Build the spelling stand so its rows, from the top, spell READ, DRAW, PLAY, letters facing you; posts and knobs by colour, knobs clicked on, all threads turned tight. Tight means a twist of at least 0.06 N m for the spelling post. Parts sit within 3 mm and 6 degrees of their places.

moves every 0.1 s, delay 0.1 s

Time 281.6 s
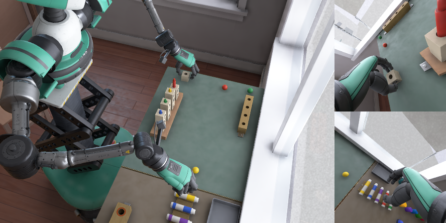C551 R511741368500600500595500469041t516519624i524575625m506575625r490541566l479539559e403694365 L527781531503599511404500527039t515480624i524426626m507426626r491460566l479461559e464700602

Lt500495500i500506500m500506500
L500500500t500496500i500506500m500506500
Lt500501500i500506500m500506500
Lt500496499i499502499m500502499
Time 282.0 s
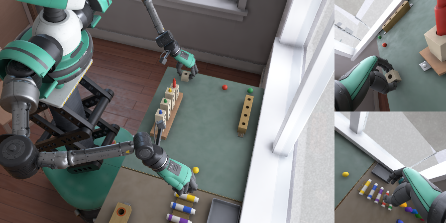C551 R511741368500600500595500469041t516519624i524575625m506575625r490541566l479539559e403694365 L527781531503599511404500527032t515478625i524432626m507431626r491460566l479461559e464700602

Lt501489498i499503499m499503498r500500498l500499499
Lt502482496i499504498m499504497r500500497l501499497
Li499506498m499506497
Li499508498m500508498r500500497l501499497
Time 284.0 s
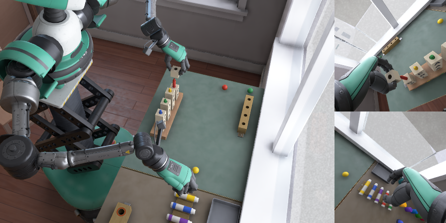C551 R511741368500600500595500469041t516519624i524575625m506575625r490541566l479539559e403694365 L512744498502600508405499532030t514477624i524432625m506432625r489457556l478458551e481698588

hold
hold
hold
hold
L500504500501499500500
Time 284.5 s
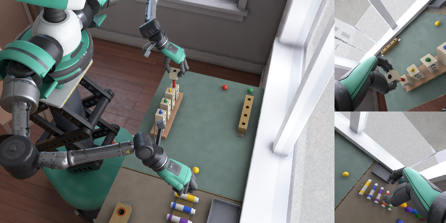C551 R511741368500600500595500469041t516519624i524575625m506575625r490541566l479539559e403694365 L512744497502600508405499532030t514477624i524432625m506432625r489457556l478458551e482699587

L500509499502498501500
L500512499502498501500
L500513499
L500516500
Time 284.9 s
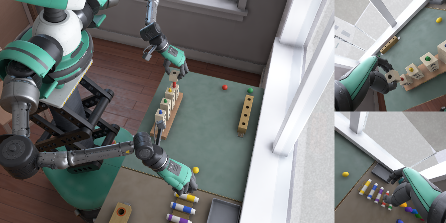C551 R511741368500600500595500469041t516519624i524575625m506575625r490541566l479539559e403694365 L512748497501599510405498530030t514477624i524432625m506432625r489457556l478458551e483701585

L500518501
L499520501e499504500
L500519500e500503500
L500515500
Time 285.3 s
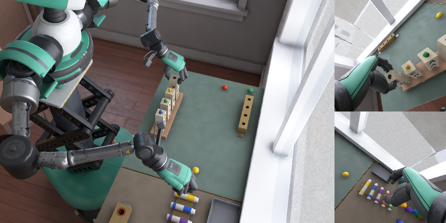C551 R511741368500600500595500469041t516519624i524575625m506575625r490541566l479539559e403694365 L512756497501599511405498530030t514477624i524432625m506432625r489457556l478458551e482703585

L500509500t501488497i500505499m500505498
L499505500t500496500i500502500m500502500
L499503500t500501500i500499500m500499500
Lt500501500m500499500
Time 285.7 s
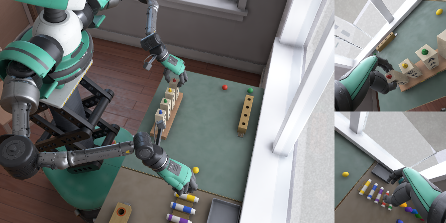C551 R511741368500600500595500469041t516519624i524575625m506575625r490541566l479539559e403694365 L512759497501599510405498530032t514478625i524432626m506431626r489457556l478458551e482704585

Lt500502500i500498500m500498500
Lt500502500i500497500m500498500
Lt500504500i500495500m500495500r500501501l500501501
Lt501502500l500500503
Lr500502506l501502505
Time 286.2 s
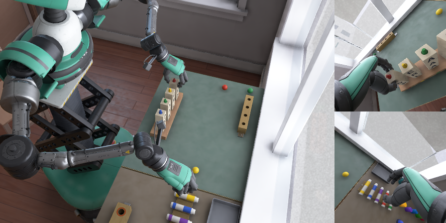C551 R511741368500600500595500469041t516519624i524575625m506575625r490541566l479539559e403694365 L512759497501599510405498530039t514481625i524427625m506427626r490457556l478459552e482704585

Li500499500r500501504l500501503
L500496500r500502507l501502505
L500490500
L500483496t500496499i500502499m500502499r500501504l501501503
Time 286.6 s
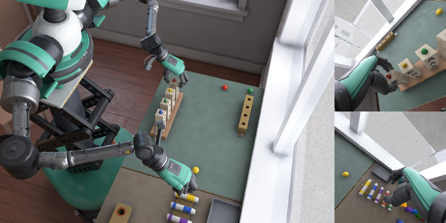C551 R511741368500600500595500469041t516519624i524575625m506575625r490541566l479539559e403694365 L512758497501599510405498530041t515482625i524426625m506425626r490460563l478461557e482703585

L499476489t501490498i499504499m500505498r500500501l501500500
L498473477499500500500t500497500i500501500m500502500r500500501l500500501
L497476463t501493499i500503500m500503499r500499499l500500499
L497482452499500500500t500504501i500499501m500499501r500500501l500500501e525501453
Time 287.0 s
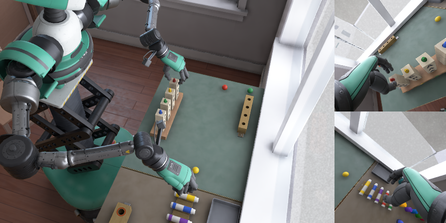C551 R511741368500600500595500469041t516519624i524575625m506575625r490541566l479539559e403694365 L511749491501600509405498530033t515476624i524428625m506428625r490460565l478461559e488702577

L496488446499500500500e524500447
L496492445498500500500
L496495445498500500500
L496496445498500500500
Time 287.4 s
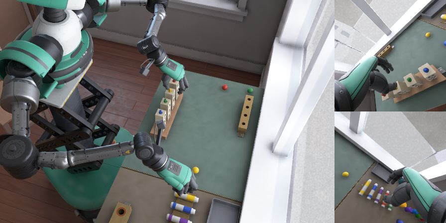C551 R511742368500600500595500469041t516519624i524575625m506575625r490541566l479539559e403694365 L510744469501600508405498530036t515478624i523428626m506428625r490460566l478461560e496703555

L496498445498500500500e506501448
L496501446497500500500e502500449
L496503446e498500451
L496507446497501499500e494502451
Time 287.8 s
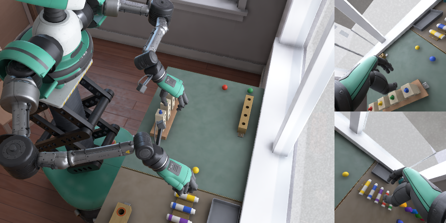C551 R511741368500600500595500469041t516519624i524575625m506575625r490541566l479539559e403694365 L508744450500600506405498530036t515479624i523428626m506428625r490460566l478461560e497703539

L496511446e491503452
L496518449e487506455
L496525452498500500500e484509459
L497532459497500500500e483512465
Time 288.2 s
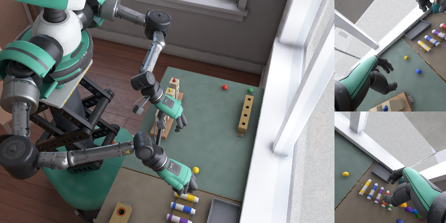C551 R511741368500600500595500469041t516519624i524575625m506575625r490541566l479539559e403694365 L506750426500600504405499531036t515479624i523428626m506428625r490460566l478461560e491705514

L498542468e483517473
L500544477498500499500e484518480
L500542486498500499500e487517488
L500534494e491514495
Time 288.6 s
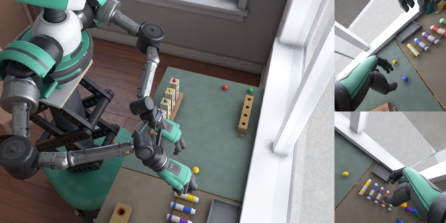C551 R511741368500600500595500469041t516519624i524575625m506575625r490541566l479539559e403694365 L505763414500600502405500531036t515479624i523428626m506428625r490460566l478461560e486710506

L500524499e495510499
L500513500499501500500
L500505500
hold
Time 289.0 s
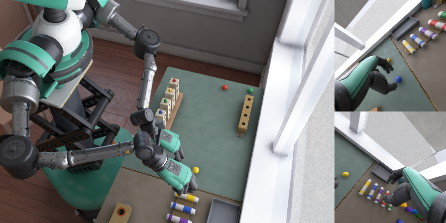C551 R511741368500600500595500469041t516519624i524575625m506575625r490541566l479539559e403694365 L505774412501600500405500531036t515479624i523428626m506428625r490460566l478461560e483714504

L500500501
hold
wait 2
L500507500
L500515500
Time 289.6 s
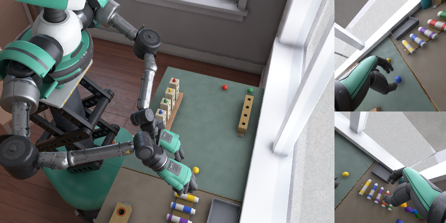C551 R511741368500600500595500469041t516519624i524575625m506575625r490541566l479539559e403694365 L505774412501600500405500532036t515479624i523428626m506428625r490460566l478461560e483715505

L499520500
L500520500
L500517500
L500512500t500497500i500504500m500503500
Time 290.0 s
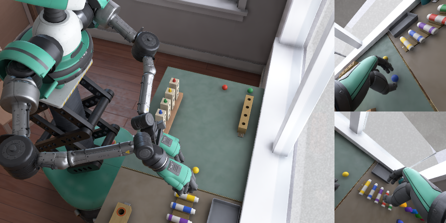C551 R511741368500600500595500469041t516519624i524575625m506575625r490541566l479539559e403694365 L505782412500600500405500532036t515479624i523428626m506428625r490460566l478461560e481718504

L500506501t500494500i500506500m500505500
L500503501i500506500m500505500
Lt500495500i500506500m500505500
Lt500496500i500506500m500505500
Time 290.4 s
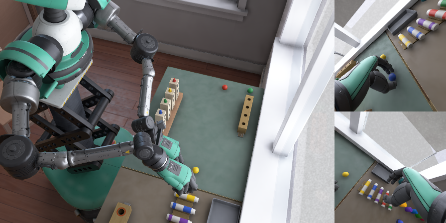C551 R511741368500600500595500469041t516519624i524575625m506575625r490541566l479539559e403694365 L505785412500600500405500532027t515474624i523433626m506432625r490460566l478461560e480719504

Lt500496500i500506500m500505500
Lt499500500i500502500m500505500
Li500501499m500506499
Lt500495499i500504499m500501499
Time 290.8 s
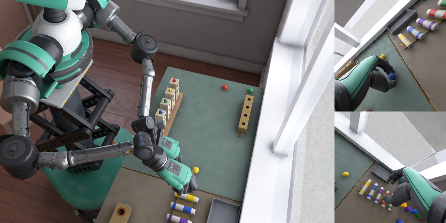C551 R511741368500600500595500469041t516519624i524575625m506575625r490541566l479539559e403694365 L505785412500600500405500532021t515473625i524437626m506438626r490460566l478461560e480719504

Lt501491498i500505499m500500499r500499498l501500498
Lt501492498r500500497l501500497
Lm500501500r500500497
Lt501495499r500500497l500500498
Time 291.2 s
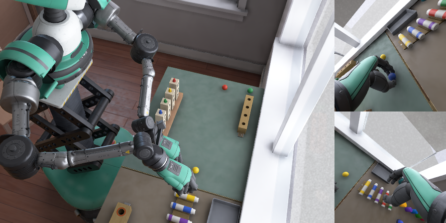C551 R511741368500600500595500469041t516519624i524575625m506575625r490541566l479539559e403694365 L505785412500600500405500532018t515471624i525438626m507438625r490460564l479461558e480719504

Li499505498l500499498
L500495500
L500487500
L500474501t502494499r500499499e508488503
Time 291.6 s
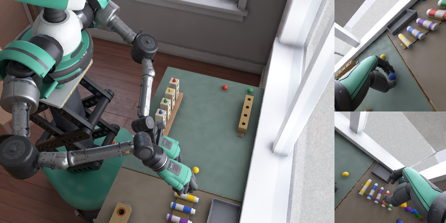C551 R511741368500600500595500469041t516519624i524575625m506575625r490541566l479539559e403694365 L505785412500600500405500532019t515471624i525438626m507438625r490460562l479460556e480719504

L499460502e512482505
L498449506r500499499l500500499e514479508
L497445510t502493499i499505499e515479512
L497446517m500502499r500499499e516480517
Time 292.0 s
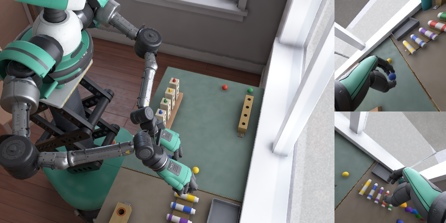C551 R511741368500600500595500469041t516519624i524575625m506575625r490541566l479539559e403694365 L505767414501600500405501531019t515471625i525438626m507438625r490459561l478460555e486711508

L495450526i498506499e517482523
L493459536t501493498r500500499l501499499
L492471545
L490485551
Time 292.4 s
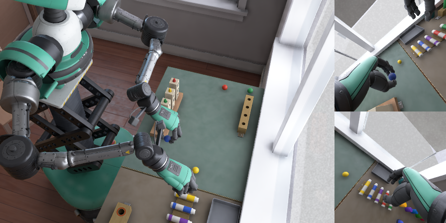C551 R511741368500600500595500469041t516519624i524575625m506575625r490541566l479539559e403694365 L503750423501600499405501531018t516471625i524438626m507439625r490458560l478460554e491706515

L490494555e510501548
L490501553e506501547
L491503546
L492505535
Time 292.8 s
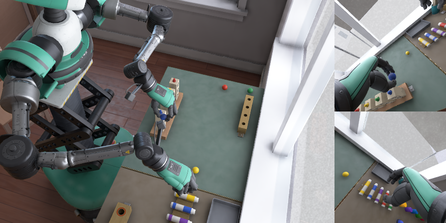C551 R511741368500600500595500469041t516519624i524575625m506575625r490541566l479539559e403694365 L500746443501600499405502531018t515471624i524438626m507439625r490458559l479459554e496706534

L495506523
L498505512
hold
hold
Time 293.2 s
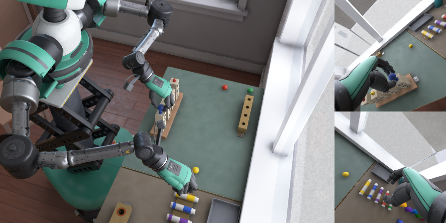C551 R511741368500600500595500469041t516519624i524575625m506575625r490541566l479539559e403694365 L497748454501600500405501531018t515471624i524438626m507439625r490458559l479459554e496707544

hold
L499503501
L498505501
L498507501
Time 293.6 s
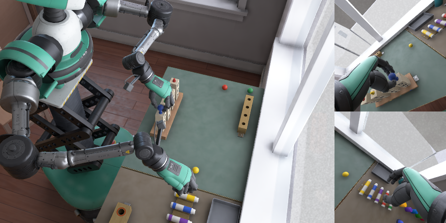C551 R511741368500600500595500469041t516519624i524575625m506575625r490541566l479539559e403694365 L497749454501600500405501531018t515471624i524438626m507439625r490458559l479459554e496708544

L500506501
L500505501
L500505500
L500504500
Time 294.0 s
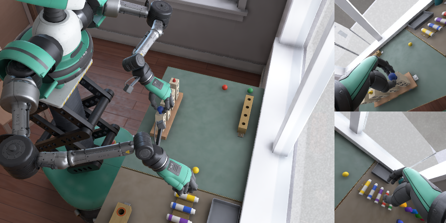C551 R511741368500600500595500469041t516519624i524575625m506575625r490541566l479539559e403694365 L497751454501600500405501531018t515471624i524438626m507439625r490458559l479459554e495709545

L500503500m500501500
hold
hold
hold
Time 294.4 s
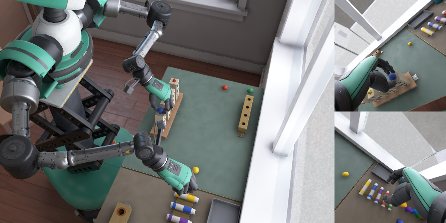C551 R511741368500600500595500469041t516519624i524575625m506575625r490541566l479539559e403694365 L497752454501600500405501531018t515471624i524438626m507438625r490458559l479459554e495709545

L500500500t500497499i500503499m500501500
L500501500t501500500i500501500m500500499
Lt500501500i500499500m500499500
Lt500501500i500498500m500498500
L500498500t500502500i500497500m500497501
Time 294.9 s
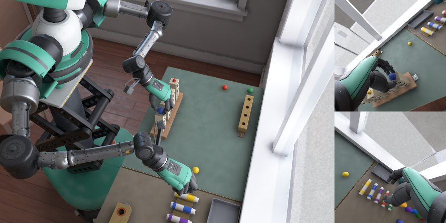C551 R511741368500600500595500469041t516519624i524575625m506575625r490541566l479539559e403694365 L497752454501600500405501531021t515473625i524437626m507438625r490458559l479459554e495709545

L500496499t500503500i500497500m500496500
L500491499t500504500i500494500m500495500r500500502l500500502
L500488499t500495500i500507499m500504500r500501507l500502506
L500487500t500493500
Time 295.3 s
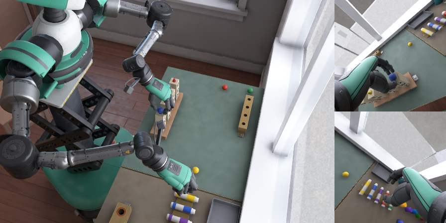C551 R511741368500600500595500469041t516519624i524575625m506575625r490541566l479539559e403694365 L497750454501600500405501531028t515476625i524432626m507433625r490459561l479459555e495708544

L500489500r500501504
Lt500494500i500506500m500506500
Lt500495500i500505500m500506500
Lt500495500i500506500m500506500
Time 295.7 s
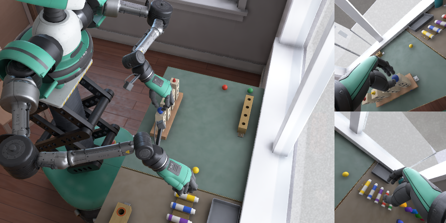C551 R511741368500600500595500469041t516519624i524575625m506575625r490541566l479539559e403694365 L497747454501600500405501531011t515467625i524443626m507441626r490460566l479461560e496707544

Lt500495500i500506500m500506500
L500501500t500495500m500505500
L500502500t500495499m500504499
L500505500e501498501
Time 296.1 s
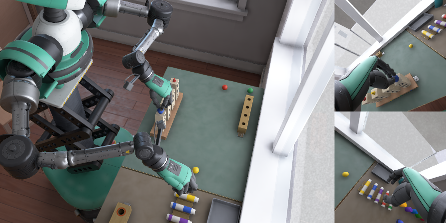C551 R511741368500600500595500469041t516519624i524575625m506575625r490541566l479539559e403694365 L497747454501600500405501531000t515461625i524449626m507448626r490460566l479461560e496707544

L499507501t500493497i498505498m499504498r500500499l500500499
L499509501r500500498
L499511500l500499498
L499512500r500500498
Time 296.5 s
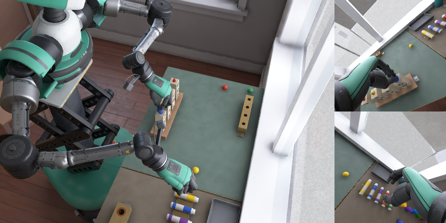C551 R511741368500600500595500469041t516519624i524575625m506575625r490541566l479539559e403694365 L498748454501600499405501531000t515460624i523452625m506449625r490460565l479461559e496707544

L499513501
L499514501
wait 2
L499509501
L499504501l501500499
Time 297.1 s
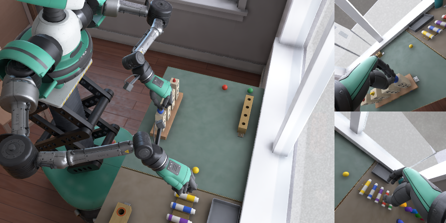C551 R510741368500600500595500469041t516519624i524575625m506575625r490541566l479539559e403694365 L498748454501600499405502532000t514461624i523452625m506449625r490460563l478460557e496707544

L499501501t501499500i501497501m500499500l501500500
L499499501t501508501i502487502m501489501r500500502l500500501
L499498501t501515500i502484500m500484500l500500502
Lt500516501i500483500m500484501r500500502
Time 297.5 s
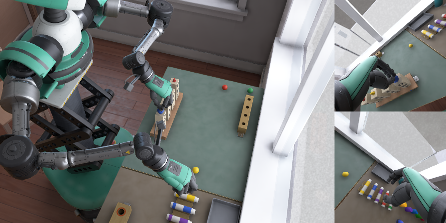C551 R511741368500600500595500469041t516519624i524575625m506575625r490541566l479539559e403694365 L497748454501600500405500532005t515464624i524445626m506443625r490460564l479460558e496707544

Lt500510500i499489499m500491500
L500500500t500503500r500500501l500501501
L500503500
L500506500
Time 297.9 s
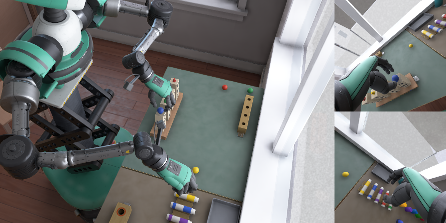C551 R511741368500600500595500469041t516519624i524575625m506575625r490541566l479539559e403694365 L497747454501600500405501531030t515476624i524431625m506431625r490460566l479461559e496707544

L500508500
L500509500
L500508500
L500507501t500498500i500502500m500503500
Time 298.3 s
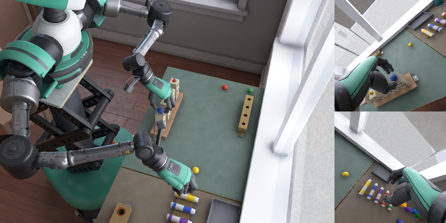C551 R511741368500600500595500469041t516519624i524575625m506575625r490541566l479539559e403694365 L497751454501600500405501531030t515476624i524431625m506431625r490460566l479461560e495709544

L500504500t500495500i500504500m500505500
L499502500i500504500m500505500
L499501500t500501500i500504500m500505500
Li500504500m500505500
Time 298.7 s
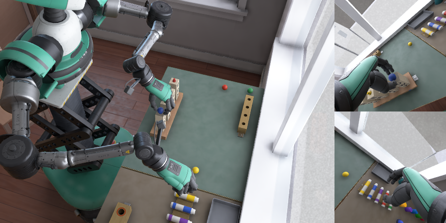C551 R511741368500600500595500469041t516519624i524575625m506575625r490541566l479539559e403694365 L497752454501600500405501531024t515473624i524435625m506435625r490460566l479461560e495709544

Li500504500m500505500
Li500504500m500505500
Li500505500m500500499
Lt500499500i500501500m500501499
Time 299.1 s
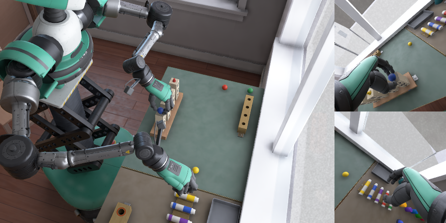C551 R511741368500600500595500469041t516519624i524575625m506575625r490541566l479539559e403694365 L497752454501600500405501531021t515475624i524438625m506440626r490460566l479461560e495709544

L500499500t500495499i499501499m500503498r500500499l500500499
L500498500t500491498i499503498m500505498r500500497l501500497
L500497500t500493499m500505499
L499496500t501493499r500500497l501499497
